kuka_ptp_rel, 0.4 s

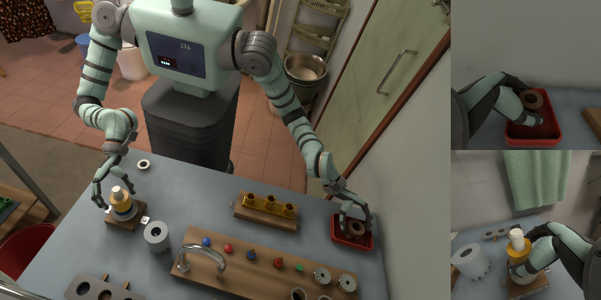R joints 44 18 -42 112 22 -92 138, 539 29 91, 39 67 -63, 86 -52 -2, 58, tips 12 4 105, 18 74 105, 3 75 106. L joints -9 31 34 113 16 -80 139, 355 654 38, 71 30 -64, 38 -92 0, 58, tips 13 -4 104, 18 -75 106, 3 -74 105. Torso joints 182. Base. Camera 788 353 689, -65 -15 -75, -32 94 9

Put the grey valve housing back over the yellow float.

R: PTP_REL {A1 -1.90, A2 4.55, A3 4.33, A4 12.29, A5 10.46, A6 -10.75, A7 -2.49}
R: GRIP(61.0)
R: SET_index({index_x 0.1, index_y 1.5, index_z 0.0})
R: SET_middle({middle_x 0.0, middle_y 1.4, middle_z 0.0})
L: PTP_REL {A1 1.55, A2 2.66, A3 6.36, A4 9.30, A5 12.07, A6 -14.28, A7 -1.07}
L: GRIP(58.6)
L: SET_middle({middle_x 0.5, middle_y -1.1, middle_z 0.0})
